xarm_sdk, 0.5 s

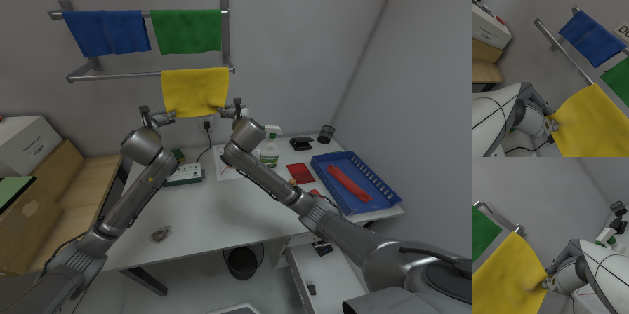R 741 -86 1137, 76 63 -17, 61 -78 -14, 0, tips 17 42 135, 24 54 136, 9 55 137, -11 51 131. L 743 104 1137, 74 -65 -17, -63 -76 15, 0, tips 17 -44 134, 26 -54 136, 8 -52 136, -11 -51 131. Base. Head -11 43. Camera 137 -16 1456, 71 -15 -68, -20 -98 0
right.set_servo_cartesian([741.0, -86.4, 1137.2, -140.3, -77.0, -0.7])
right.set_gripper_position(0)
right.move_thumb(17.0, 41.8, 135.4)
right.move_index(24.5, 53.6, 135.5)
right.move_middle(9.3, 54.8, 137.4)
right.move_ring(-11.3, 51.2, 131.2)
left.set_servo_cartesian([743.0, 103.9, 1136.9, 138.5, -77.0, 0.9])
left.set_gripper_position(0)
left.move_thumb(17.4, -43.7, 134.2)
left.move_index(26.0, -53.6, 135.6)
left.move_middle(8.4, -52.0, 135.6)
left.move_ring(-11.1, -50.9, 131.3)
base.move(0.0, 0.0, 0.0)
head.move(-11.5, 42.9)

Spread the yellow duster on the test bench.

right.set_servo_cartesian([739.1, -85.5, 1135.1, -140.7, -75.9, 0.3])
right.move_thumb(20.9, 75.3, 119.6)
right.move_index(20.5, 36.1, 128.0)
right.move_middle(5.5, 41.4, 130.3)
right.move_ring(-11.3, 51.7, 131.1)
left.set_servo_cartesian([740.9, 103.8, 1135.4, 139.5, -75.9, -0.4])
left.move_thumb(20.9, -73.1, 120.1)
left.move_index(20.5, -36.2, 127.6)
left.move_middle(5.7, -42.1, 130.3)
